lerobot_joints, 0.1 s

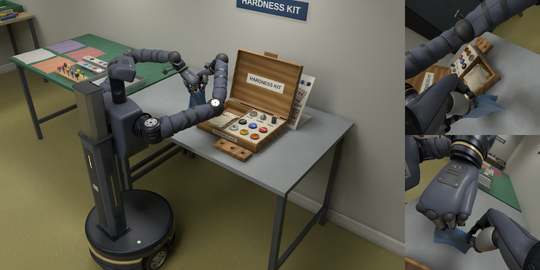R joints 99 27 -68 65 123 -100 -38, 533 -98 161, -21 -1 -98, -6 100 0, 0, tips 17 37 125, 17 52 126, 7 45 62, -10 43 56, -22 42 51. L joints 119 16 -88 93 112 -60 -10, 459 -104 163, 21 2 -98, -6 100 0, 0, tips 15 -39 125, 16 -53 126, 7 -45 63, -10 -43 56, -22 -42 51. Torso joints 448. Base. Camera -859 -1468 1123, 60 59 -55, 69 -72 -1
{"right_j1.pos": 99.5, "right_j2.pos": 26.7, "right_j3.pos": -67.6, "right_j4.pos": 64.8, "right_j5.pos": 123.0, "right_j6.pos": -100.0, "right_j7.pos": -38.3, "right_grip.pos": 0, "right_thumb_x.pos": 17.4, "right_thumb_y.pos": 36.9, "right_thumb_z.pos": 124.6, "right_index_x.pos": 16.6, "right_index_y.pos": 51.7, "right_index_z.pos": 125.7, "right_middle_x.pos": 6.7, "right_middle_y.pos": 45.2, "right_middle_z.pos": 62.5, "right_ring_x.pos": -10.0, "right_ring_y.pos": 43.1, "right_ring_z.pos": 55.9, "right_little_x.pos": -22.1, "right_little_y.pos": 41.8, "right_little_z.pos": 50.6, "left_j1.pos": 118.7, "left_j2.pos": 15.7, "left_j3.pos": -87.9, "left_j4.pos": 92.5, "left_j5.pos": 112.3, "left_j6.pos": -60.2, "left_j7.pos": -9.9, "left_grip.pos": 0, "left_thumb_x.pos": 14.9, "left_thumb_y.pos": -38.8, "left_thumb_z.pos": 125.4, "left_index_x.pos": 16.3, "left_index_y.pos": -53.3, "left_index_z.pos": 126.1, "left_middle_x.pos": 6.5, "left_middle_y.pos": -44.8, "left_middle_z.pos": 62.6, "left_ring_x.pos": -10.1, "left_ring_y.pos": -43.4, "left_ring_z.pos": 55.9, "left_little_x.pos": -21.9, "left_little_y.pos": -41.8, "left_little_z.pos": 50.8, "t1.pos": 447.8, "forward.pos": 0.0, "left.pos": 0.0, "turn_left.pos": 0.0}

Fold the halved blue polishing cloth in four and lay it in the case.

{"right_j1.pos": 99.2, "right_j2.pos": 27.8, "right_j3.pos": -67.2, "right_j4.pos": 65.3, "right_j5.pos": 123.0, "right_j6.pos": -100.7, "right_j7.pos": -38.7, "right_grip.pos": 0, "right_thumb_x.pos": 17.6, "right_thumb_y.pos": 59.6, "right_thumb_z.pos": 115.7, "right_index_x.pos": 20.6, "right_index_y.pos": 28.5, "right_index_z.pos": 114.7, "right_middle_x.pos": 6.7, "right_middle_y.pos": 44.7, "right_middle_z.pos": 62.8, "right_ring_x.pos": -10.2, "right_ring_y.pos": 43.3, "right_ring_z.pos": 55.8, "right_little_x.pos": -21.4, "right_little_y.pos": 41.0, "right_little_z.pos": 51.2, "left_j1.pos": 118.7, "left_j2.pos": 14.2, "left_j3.pos": -88.0, "left_j4.pos": 91.7, "left_j5.pos": 111.7, "left_j6.pos": -59.8, "left_j7.pos": -9.1, "left_grip.pos": 0, "left_thumb_x.pos": 17.7, "left_thumb_y.pos": -64.3, "left_thumb_z.pos": 115.1, "left_index_x.pos": 21.1, "left_index_y.pos": -29.1, "left_index_z.pos": 115.1, "left_middle_x.pos": 6.6, "left_middle_y.pos": -44.8, "left_middle_z.pos": 62.9, "left_ring_x.pos": -10.4, "left_ring_y.pos": -43.0, "left_ring_z.pos": 55.6, "left_little_x.pos": -21.2, "left_little_y.pos": -41.0, "left_little_z.pos": 51.6, "t1.pos": 447.8, "forward.pos": 0.0, "left.pos": 0.0, "turn_left.pos": 0.0}
